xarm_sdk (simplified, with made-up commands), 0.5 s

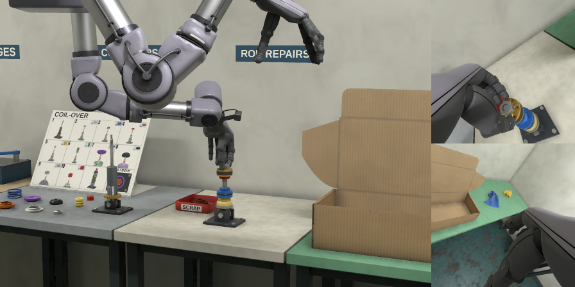R 479 -199 1262, 0 0 -100, 100 0 0, 96, tips 15 -12 123, 26 105 124, 5 106 125, -16 106 122, -40 102 103. L 415 333 953, 0 -1 -100, -40 -92 1, 31, tips 15 -24 124, 23 -70 125, 5 -70 125, -13 -70 122, -33 -71 109. Base. Camera 182 -1601 1286, 11 98 -14, 99 -11 0
right.set_servo_cartesian([479.1, -199.1, 1262.4, 180.0, 0.1, 90.0])
right.set_gripper_position(850)
right.move_thumb(15.0, -12.0, 123.1)
right.move_index(25.9, 105.4, 124.4)
right.move_middle(5.0, 106.3, 125.3)
right.move_ring(-16.1, 106.2, 121.7)
right.move_little(-39.7, 102.0, 103.2)
left.set_servo_cartesian([415.2, 332.8, 953.4, 179.6, -0.1, -23.3])
left.set_gripper_position(277)
left.move_thumb(14.9, -23.9, 124.1)
left.move_index(22.6, -70.3, 125.5)
left.move_middle(5.0, -69.9, 125.2)
left.move_ring(-12.8, -69.7, 121.5)
left.move_little(-33.1, -70.9, 109.4)
base.move(0.0, 0.0, 0.0)

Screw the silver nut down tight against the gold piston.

right.set_servo_cartesian([479.4, -199.0, 1262.5, 180.0, 0.0, 90.0])
left.set_servo_cartesian([416.7, 333.6, 954.3, 179.7, 0.0, 37.6])
left.set_gripper_position(203)
left.move_thumb(14.9, -27.9, 124.1)
left.move_index(22.5, -65.1, 125.5)
left.move_middle(5.0, -64.9, 125.2)
left.move_ring(-12.8, -64.8, 121.5)
left.move_little(-32.1, -65.9, 109.4)
base.move(-0.1, 0.2, 0.0)
